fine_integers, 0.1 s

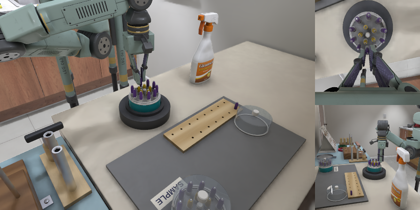R 488 103 123, 0 0 -100, 1 -100 0, 9. Base. Camera 1065 -94 456, -73 34 -60, 40 92 2
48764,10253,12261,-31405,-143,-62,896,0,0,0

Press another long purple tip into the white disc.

48768,10252,11411,-31411,-148,-42,16,9,2,1
